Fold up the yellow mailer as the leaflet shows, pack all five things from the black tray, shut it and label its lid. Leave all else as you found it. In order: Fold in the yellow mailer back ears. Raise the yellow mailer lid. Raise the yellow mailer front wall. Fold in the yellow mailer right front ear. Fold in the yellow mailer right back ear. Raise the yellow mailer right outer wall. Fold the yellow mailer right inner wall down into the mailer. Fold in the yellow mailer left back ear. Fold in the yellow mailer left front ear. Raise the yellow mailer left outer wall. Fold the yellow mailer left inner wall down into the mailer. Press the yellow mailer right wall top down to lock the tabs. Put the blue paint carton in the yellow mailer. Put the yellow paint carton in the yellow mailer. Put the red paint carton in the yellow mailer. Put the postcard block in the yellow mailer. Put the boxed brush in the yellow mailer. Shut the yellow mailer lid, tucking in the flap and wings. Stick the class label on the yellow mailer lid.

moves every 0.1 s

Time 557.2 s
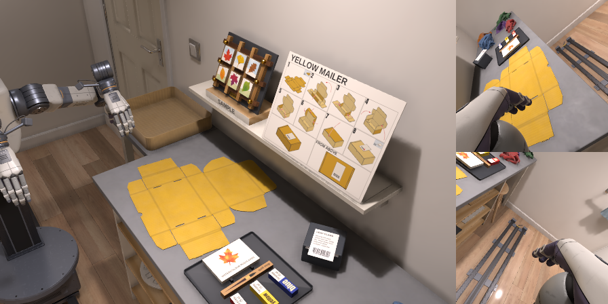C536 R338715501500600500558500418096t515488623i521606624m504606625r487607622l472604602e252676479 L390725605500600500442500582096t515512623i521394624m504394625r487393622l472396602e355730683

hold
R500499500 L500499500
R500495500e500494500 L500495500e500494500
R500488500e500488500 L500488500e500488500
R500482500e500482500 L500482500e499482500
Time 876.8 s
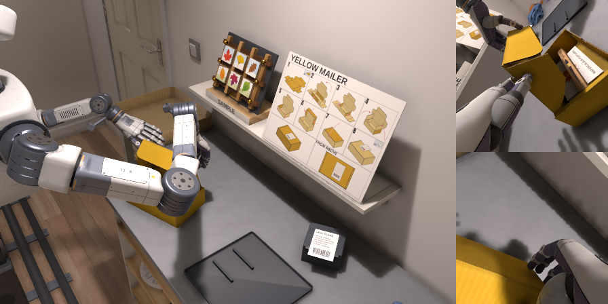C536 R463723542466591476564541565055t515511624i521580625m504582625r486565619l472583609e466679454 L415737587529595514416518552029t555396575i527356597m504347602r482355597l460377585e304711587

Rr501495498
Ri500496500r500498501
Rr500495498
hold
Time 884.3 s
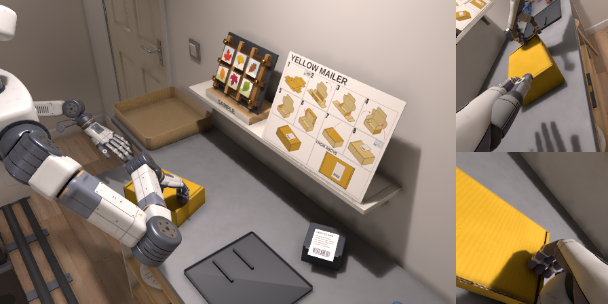C536 R449749523502599489571506570054t515513624i521583625m504581625r488581622l472583610e454698430 L380746583510599498411510545029t555396575i527356597m504347602r482355597l460377585e275694588

R501507502496501501500 L495502502498499502500
R501508501 L496502502498499502500
hold
Ri501504501
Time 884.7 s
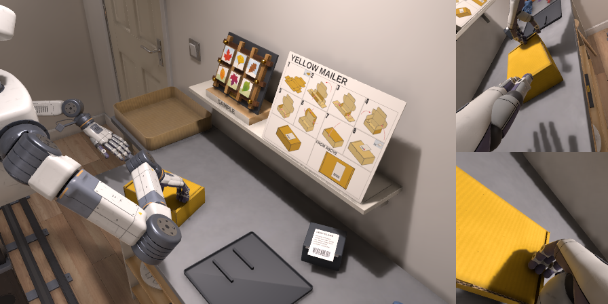C536 R449749523502599487571508570053t515513624i521581625m504581625r488581622l472583610e454698432 L379746583508600496410509543029t555396575i527356597m504347602r482355597l460377585e274694588

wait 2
Ri501505501
hold
L502501501
hold
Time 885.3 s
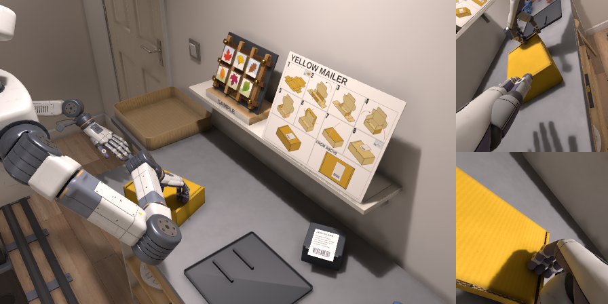C536 R449749523502599487571507570053t515513624i521581625m504581625r488581622l472583610e454698432 L379746583508600496410509543029t555396575i527356597m504347602r482355597l460377585e275694588

hold
hold
R500499499i502506501 L505499502
R501490499 L509498503500501500500
R504481500500499501500 L511498504
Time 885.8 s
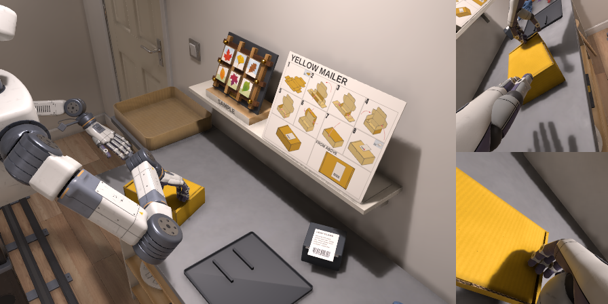C536 R449747523501599486571509570056t515513624i522586626m504581625r488581622l472583610e455698432 L381746584508600496411509544029t555396575i527356597m504347602r482355597l460377585e276695588

R507477498503498500500i499497499 L511498504500501500500
R512477495508495497500i499495499 L510497503500501500500
R519480492512492495500i499496499 L509497502
R525481490515490495500 L510498503500501500500
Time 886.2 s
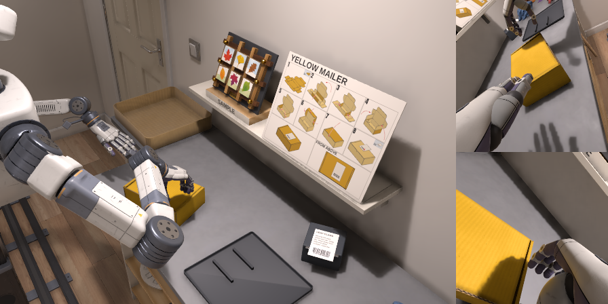C536 R455738522506600498565497576054t515513624i521582625m504581625r488581622l472583610e456693425 L385745585508600496411509545029t555396575i527356597m504347602r482355597l460377585e280697590

R527483489516490495500 L510498503
R528486489517490494500 L510498503500501500500
R527490490517490494500 L510498503500501500500
R527494489516489494500 L510498504
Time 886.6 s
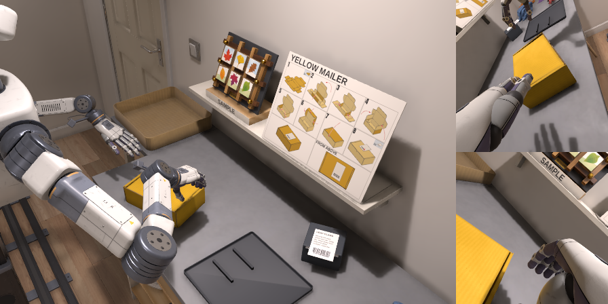C536 R466733518513597521553475581054t515513624i521581625m504581625r488581622l472583610e455683407 L389744586508600496412509546029t555396575i527356597m504347602r482355597l460377585e284699591

R527498490516489494500 L510498503500501500500
R528500490517490494500 L510498503
R527502490517490494500 L510498503500501500500
R527502490517489494500 L509498503500501500500
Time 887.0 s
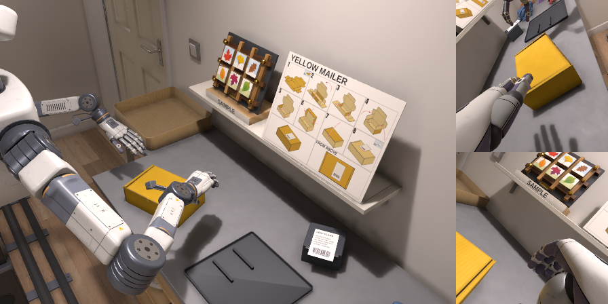C536 R477732515516588544539453579054t515513624i521582625m504581625r488581622l472583610e450678396 L393743588508600495412509547029t555396575i527356597m504347602r482355597l460377585e289700592

R526502490517489494500 L510498503500501500500
R527502490517489494500 L510498503500501500500
R527503490516489494500 L510498504
R528503490517489494500 L510498504500501500500
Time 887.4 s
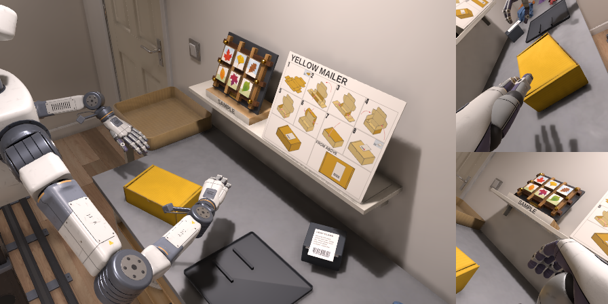C536 R488733512515575565522434572054t515513624i521582625m504581625r488581622l472583610e443687394 L397742589508600495413509548029t555396575i527356597m504347602r482355597l460377585e293702593

R528502491517490494500 L510498503
R528502491517490495500 L510498503500501500500
R526502492515490495500 L509498503500501500500
R517501495510493496500 L506499502
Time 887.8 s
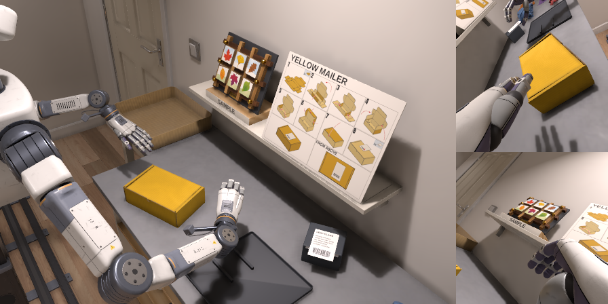C536 R499733508510558581508419558054t515513624i521582625m504581625r488581622l472583610e441696401 L401742590508600495414509550029t555396575i527356597m504347602r482355597l460377585e298703593

R507500498
hold
hold
hold
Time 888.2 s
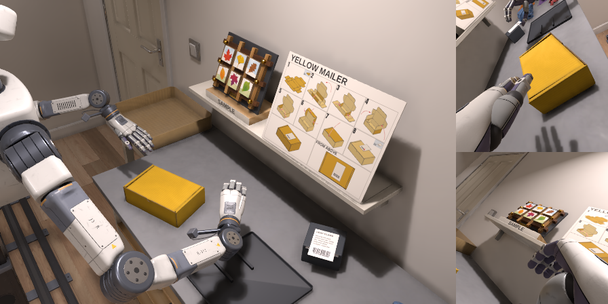C536 R499733508509556582506417556054t515513624i521582625m504581625r488581622l472583610e441698403 L401742590508600495414509550029t555396575i527356597m504347602r482355597l460377585e298703593

hold
hold
Re498504500 L500499500
Re498506499 Le501504501
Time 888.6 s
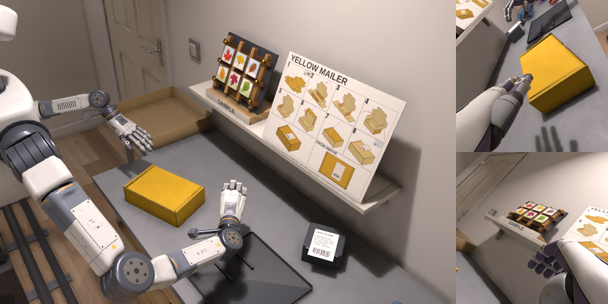C536 R499733508510557582506418556054t515513624i521582625m504581625r488581622l472583610e441698403 L401742590508600495414509550029t555396575i527356597m504347602r482355597l460377585e298703593

R499499500e500507497 Le501507502
R500499500e502506494 Le501509503
Re503507493 Le501511505
Re503509493 Le502513506
